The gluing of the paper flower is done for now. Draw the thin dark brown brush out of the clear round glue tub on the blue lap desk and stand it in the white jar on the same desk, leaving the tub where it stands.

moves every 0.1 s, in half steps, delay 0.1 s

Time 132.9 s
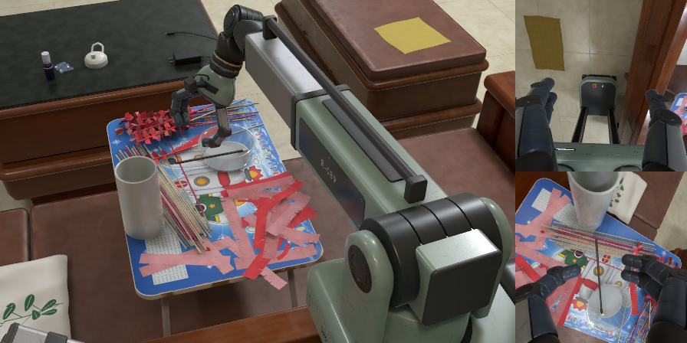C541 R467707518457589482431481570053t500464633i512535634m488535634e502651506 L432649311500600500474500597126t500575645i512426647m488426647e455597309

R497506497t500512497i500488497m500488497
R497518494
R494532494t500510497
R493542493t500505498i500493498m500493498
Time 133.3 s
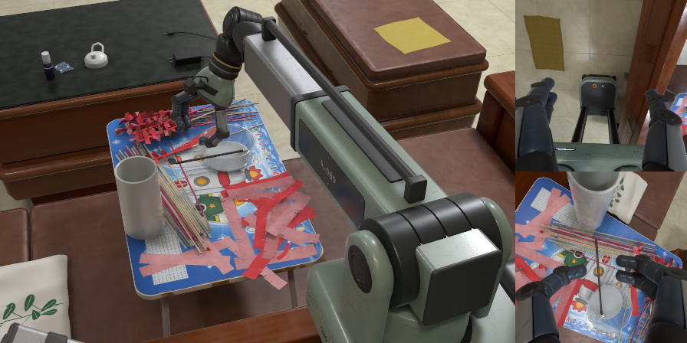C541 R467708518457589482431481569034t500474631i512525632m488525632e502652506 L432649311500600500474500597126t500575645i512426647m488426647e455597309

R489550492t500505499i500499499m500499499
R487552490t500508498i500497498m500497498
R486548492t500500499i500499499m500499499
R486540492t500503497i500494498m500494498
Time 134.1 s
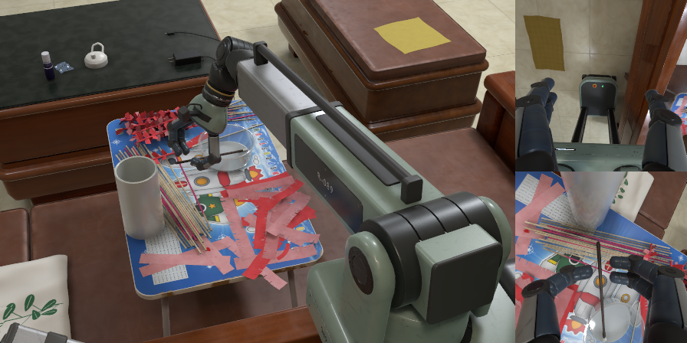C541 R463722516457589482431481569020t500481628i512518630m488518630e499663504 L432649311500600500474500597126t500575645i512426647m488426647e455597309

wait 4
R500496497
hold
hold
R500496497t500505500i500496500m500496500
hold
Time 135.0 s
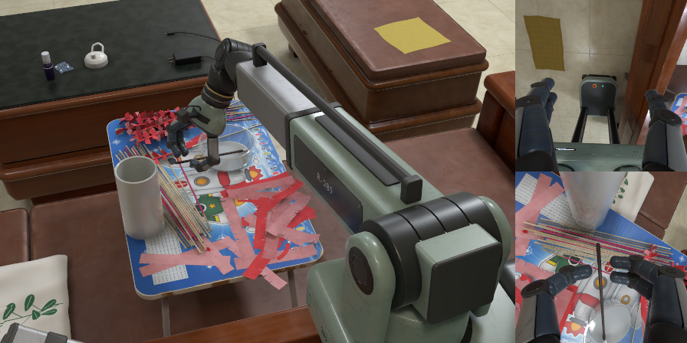C541 R463722516457589482431481569022t500480629i512519630m488519630e498664504 L432649311500600500474500597126t500575645i512426647m488426647e455597309

Rt500505500i500496500m500496500
Rt500503500i500496500m500496500
Rt500503500i500496500m500496500
Rt500503500i500496500m500496500
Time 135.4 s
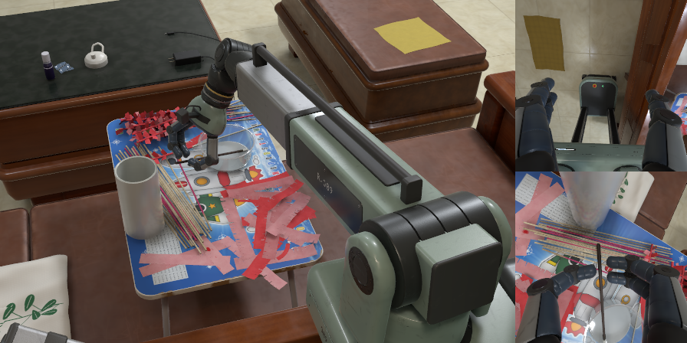C541 R463722516457589482431481569011t500486629i512514630m488514630e498664504 L432649311500600500474500597126t500575645i512426647m488426647e455597309

Rt500503500i500496501m500496501
Rt500504500i500496501m500496501
Ri500495500m500495500
Rt500504500i500495500m500495500
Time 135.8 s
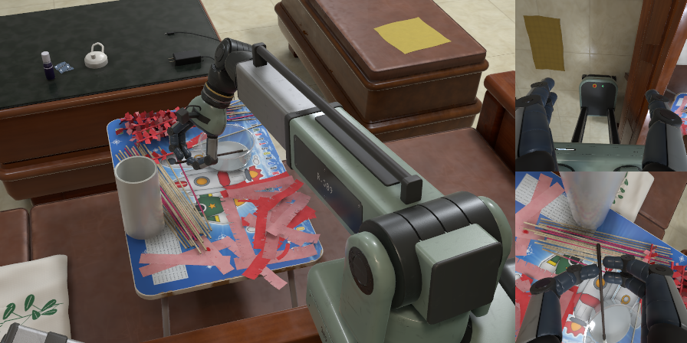C541 R463722516457589482431481569003t500489630i512509631m488509631e498664504 L432649311500600500474500597126t500575645i512426647m488426647e455597309

Rt500504500i500495500m500495500
Rt500502500i500499500m500499500
Rt500501498i500498498m500498498
Rt500503496i500497497m500497497
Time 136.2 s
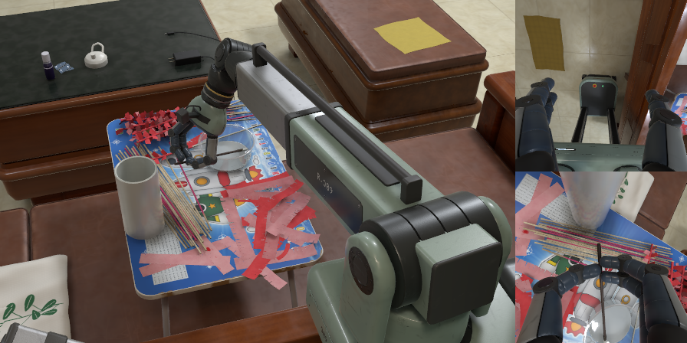C541 R463722516457589482431481569000t500491631i512507632m488507632e498664504 L432649311500600500474500597126t500575645i512426647m488426647e455597309

Rt500505496i500496497m500496497
hold
Ri500496498m500496498
hold
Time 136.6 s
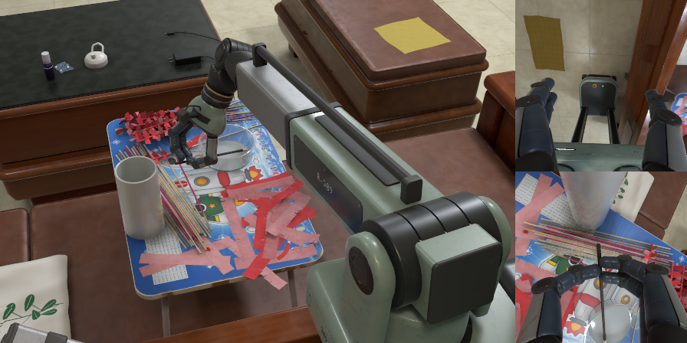C541 R463722516457589482431481569000t500490630i512507631m488507631e498664504 L432649311500600500474500597126t500575645i512426647m488426647e455597309

R501494499
R500484500499502501500
R499468504496504504500
R494444508490506510500
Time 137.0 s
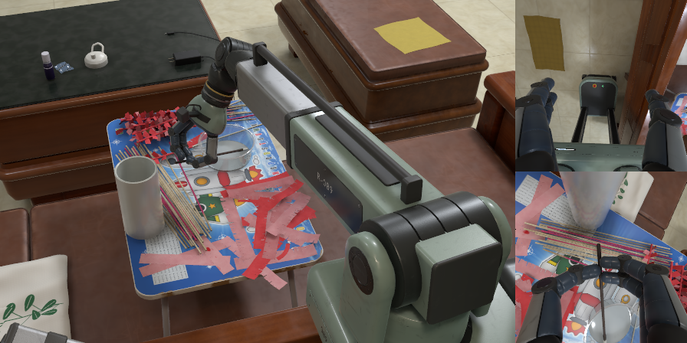C541 R463721516457588482431481570000t500490630i512507631m488507631e498664504 L432649311500600500474500597126t500575645i512426647m488426647e455597309

R492422511487510516500
R489396511483514520500
R484378510480518526500
R479366504477520528500
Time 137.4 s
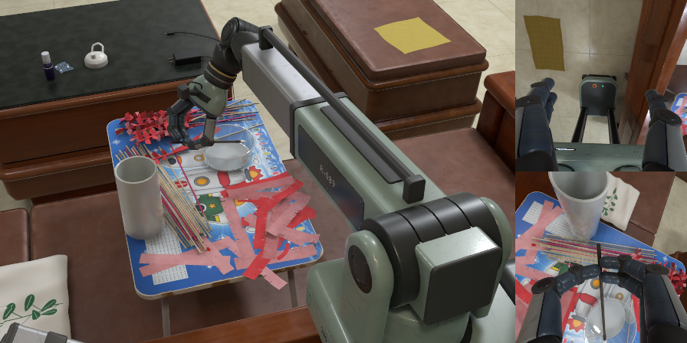C541 R461709518449583478437481575000t500490630i512507631m488507631e501657507 L432649311500600500474500597126t500575645i512426647m488426647e455597309

R472362497476520530500
R466364489476520530500
R462366482476520530500
R456372470475522531500
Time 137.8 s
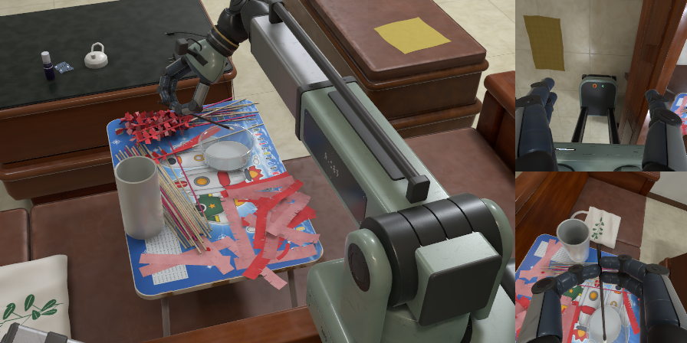C541 R456687517434571475449482584000t500490630i512507631m488507631e505645509 L432649311500600500474500597126t500575645i512426647m488426647e455597309

R449376461473522533500
R442386448475522534500
R435392438475522534500
R431408425475522534500
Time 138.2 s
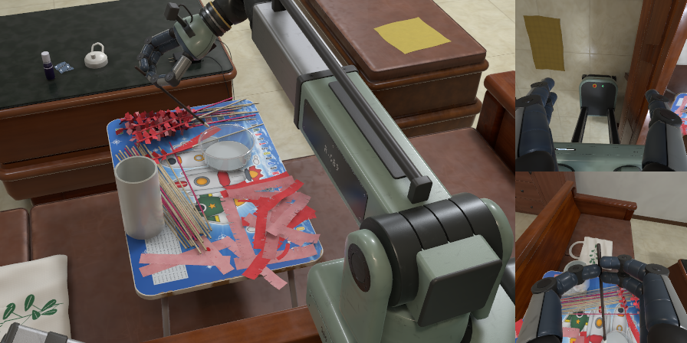C541 R448667511420554475463487592000t500490630i512507631m488507631e505636504 L432649311500600500474500597126t500575645i512426647m488426647e455597309

R426422418473522533500
R429444418476520530500
R438462424479518527500
R450478436484514521500
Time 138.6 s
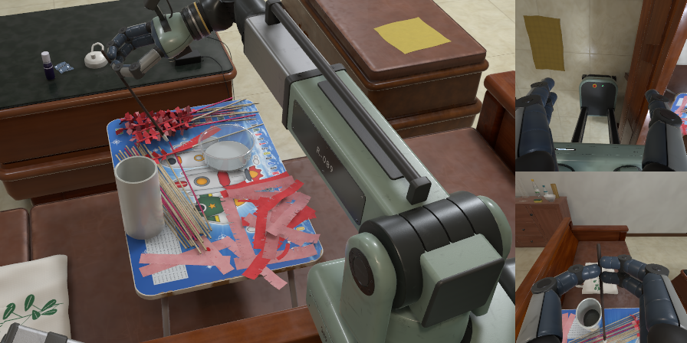C541 R436654499409536479476495597000t500490630i512507631m488507631e502634490 L432649311500600500474500597126t500575645i512426647m488426647e455597309

R462488451487510516500
R476494468493506510500
hold
hold
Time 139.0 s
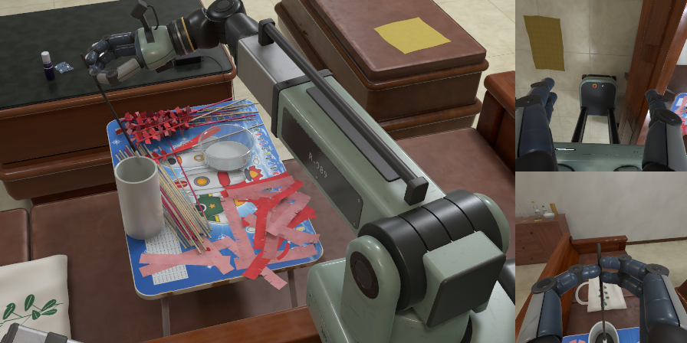C541 R430652491405526483482500598000t500490630i512507631m488507631e499637480 L432649311500600500474500597126t500575645i512426647m488426647e455597309

hold
hold
R501518499
R503542497499500501500
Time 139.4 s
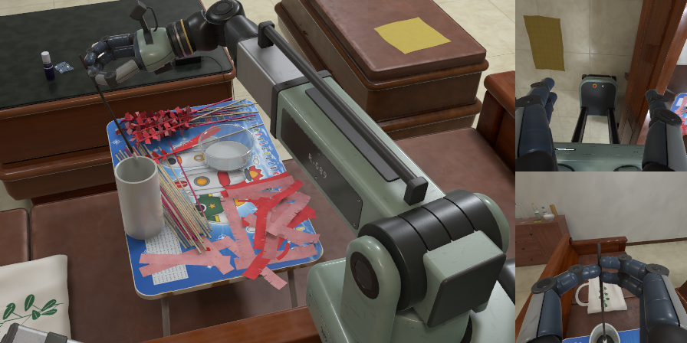C541 R429652491405526483482500598000t500490630i512507631m488507631e499638479 L432649311500600500474500597126t500575645i512426647m488426647e455597309

R504572499
R507596499499502501500
R508614500
R511624500
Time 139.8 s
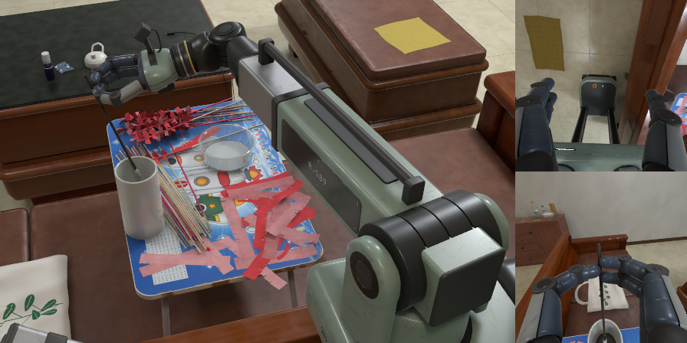C541 R430664491405525483482500598000t500490630i512507631m488507631e499646479 L432649311500600500474500597126t500575645i512426647m488426647e455597309

R511618500500500500500
R511608500
R508588500
R507570499
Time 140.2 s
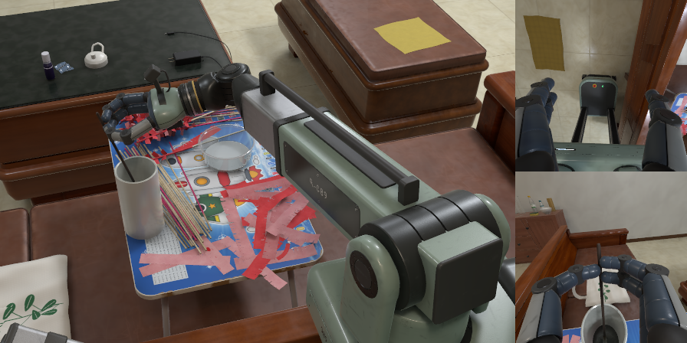C541 R432683491405524483483501598000t500490630i512507631m488507631e501662479 L432649311500600500474500597126t500575645i512426647m488426647e455597309

R504550499
R504534499
hold
R501506499
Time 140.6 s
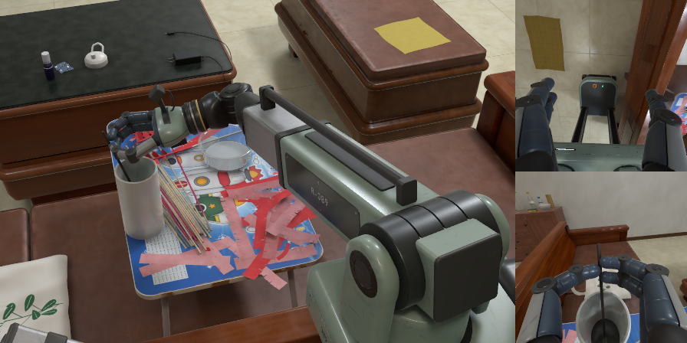C541 R433692491405525483483501598000t500490630i512507631m488507631e501670479 L432649311500600500474500597126t500575645i512426647m488426647e455597309

hold
hold
hold
R501498499t500503498i500498499m500498499
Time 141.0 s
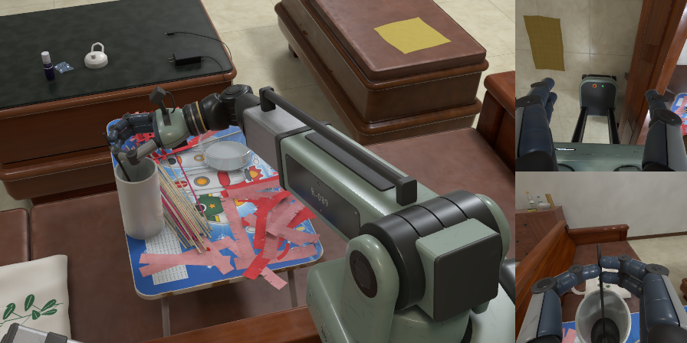C541 R433693491405525483483501598000t500490630i512507631m488507631e502671480 L432649311500600500474500597126t500575645i512426647m488426647e455597309

Rt500499500i500499500m500499500
R504496499t500498500i500502500m500502500
Rt500495500i500505500m500505500
Rt500490500i500512500m500512500
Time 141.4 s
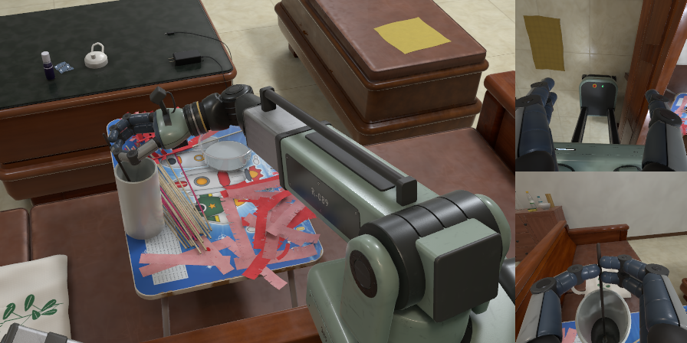C541 R433693491405525483483501598001t500489630i512507631m488507631e502671480 L432649311500600500474500597126t500575645i512426647m488426647e455597309

R503496500t500480501i500522500m500522500
R510494501
R520490503
R534482506
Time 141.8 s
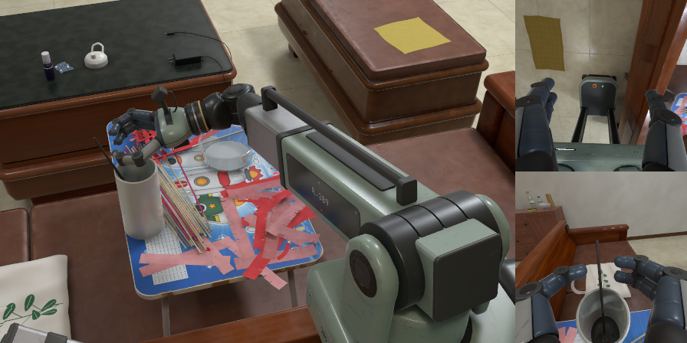C541 R434692491405525483483501598038t500471631i512527631m488527631e502671480 L432649311500600500474500597126t500575645i512426647m488426647e455597309

R547470507
R557454508
R559442508t500500499
R558436507
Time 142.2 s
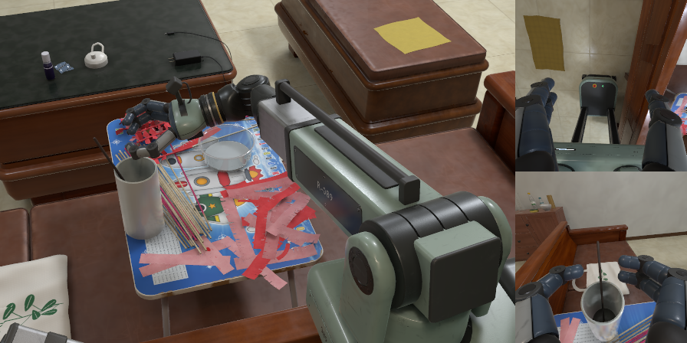C541 R442687493405525483483500599044t500468631i512530631m488530631e508668480 L432649311500600500474500597126t500575645i512426647m488426647e455597309

R548436506
R538442504
R527452504
R516468501
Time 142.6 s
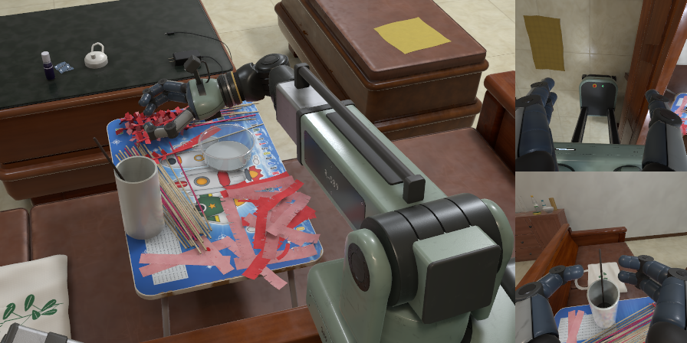C541 R449678494405525483483500599044t500468630i512530631m488530631e515659481 L432649311500600500474500597126t500575645i512426647m488426647e455597309

hold
hold
hold
hold
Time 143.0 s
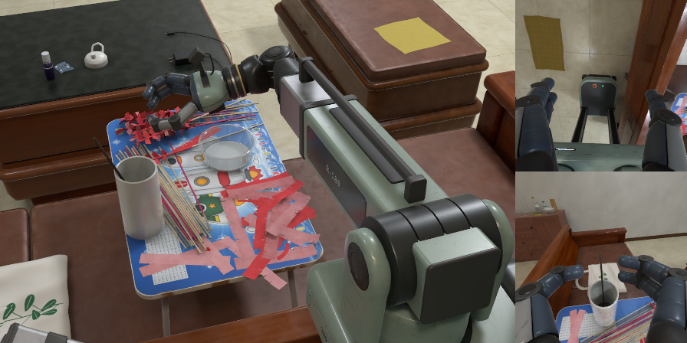C541 R451675494405525483483501598044t500468630i512530631m488530631e516656481 L432649311500600500474500597126t500575645i512426647m488426647e455597309

hold
hold
R501498499
hold
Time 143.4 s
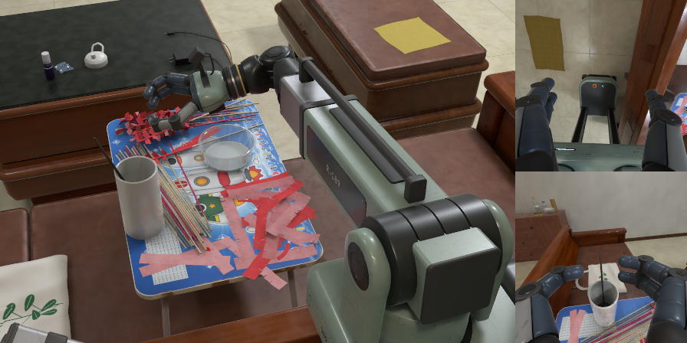C541 R451675494405525483483501598044t500468630i512530631m488530631e516657481 L432649311500600500474500597126t500575645i512426647m488426647e455597309

hold
hold
hold
hold
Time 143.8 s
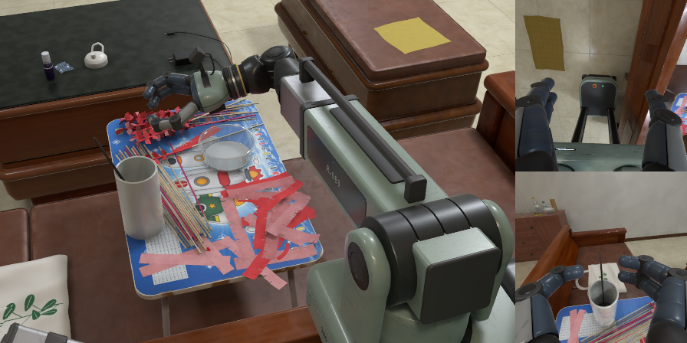C541 R451675494405525483483501598044t500468630i512530631m488530631e517657481 L432649311500600500474500597126t500575645i512426647m488426647e455597309

hold
hold
hold
hold
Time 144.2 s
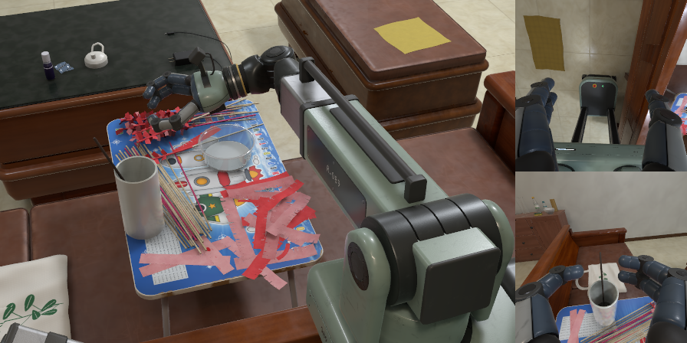C541 R451675494405525483483501598044t500468630i512530631m488530631e517657481 L432649311500600500474500597126t500575645i512426647m488426647e455597309

done
